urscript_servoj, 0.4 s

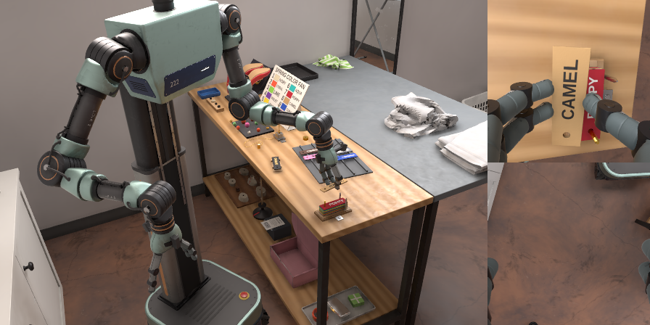R joints -15 39 112 38 -92 -77, 346 -385 146, 0 0 -100, 0 100 0, 126, tips 0 -75 146, 12 74 147, -12 74 147. L joints 2 6 93 4 -80 150, 485 279 91, 25 4 -97, 84 -52 19, 25, tips 0 21 145, 12 -21 146, -12 -21 146. Torso joints 892. Base. Camera 1056 -906 976, -55 66 -51, 79 60 -7
servoj([-0.2629, 0.6842, 1.9480, 0.6572, -1.6062, -1.3357]) # right
rq_move(0) # right
set_thumb([0.000, -0.075, 0.146]) # right
set_index([0.012, 0.074, 0.147]) # right
set_middle([-0.012, 0.074, 0.147]) # right
servoj([0.0331, 0.0983, 1.6146, 0.0613, -1.3996, 2.6107]) # left
rq_move(205) # left
set_thumb([0.000, 0.021, 0.145]) # left
set_index([0.012, -0.021, 0.146]) # left
set_middle([-0.012, -0.021, 0.146]) # left
set_torso([0.892])
set_base([0.000, 0.000, 0.0000])

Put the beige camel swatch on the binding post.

servoj([-0.2694, 0.6893, 1.9547, 0.6601, -1.6023, -1.3303]) # right
servoj([0.2921, -0.0040, 1.2800, -0.0062, -1.5649, 2.6307]) # left
rq_move(234) # left
set_thumb([0.000, 0.007, 0.139]) # left
set_index([0.012, -0.009, 0.142]) # left
set_middle([-0.012, -0.010, 0.142]) # left
